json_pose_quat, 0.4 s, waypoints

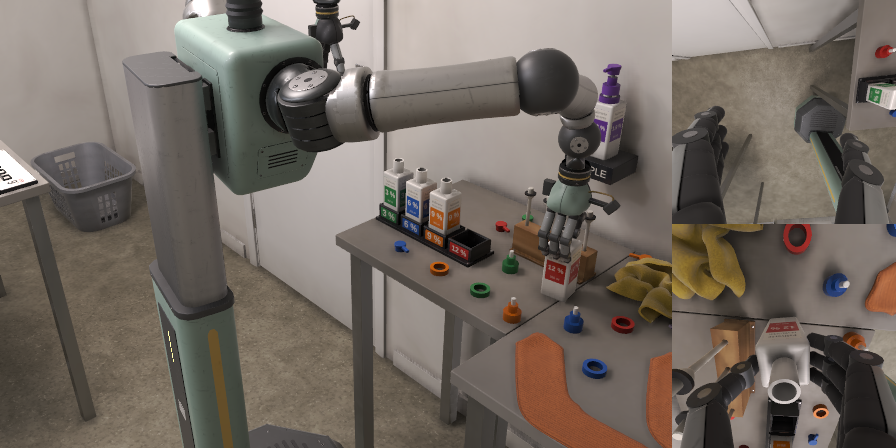R 572 -328 968, 0 0 -100, -94 -35 0, 50, tips 0 -34 144, 23 34 146, 0 34 146, -23 34 146. L 442 427 1157, 0 0 -100, 0 -100 0, 126, tips 0 76 145, 23 -74 147, 0 -74 147, -23 -74 147. Base. Camera -411 -1212 1720, 41 78 -48, 88 -48 -3
{"right": {"position": [0.572, -0.328, 0.968], "rotation": [0.002, -0.821, 0.570, -0.001], "gripper": 0.050, "thumb": [0.000, -0.034, 0.144], "index": [0.023, 0.034, 0.146], "middle": [0.000, 0.034, 0.146], "ring": [-0.023, 0.034, 0.146]}, "left": {"position": [0.442, 0.427, 1.157], "rotation": [0.001, 1.000, 0.000, -0.001], "gripper": 0.126, "thumb": [0.000, 0.076, 0.145], "index": [0.023, -0.074, 0.147], "middle": [0.000, -0.074, 0.147], "ring": [-0.023, -0.074, 0.147]}, "base": [0.000, 0.000, 0.000]}

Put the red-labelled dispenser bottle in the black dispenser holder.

{"right": {"position": [0.573, -0.328, 0.997], "gripper": 0.035, "thumb": [0.000, -0.012, 0.138], "index": [0.023, 0.022, 0.144], "middle": [0.000, 0.022, 0.144], "ring": [-0.023, 0.022, 0.145]}, "left": {"rotation": [0.000, 1.000, 0.000, 0.000]}}
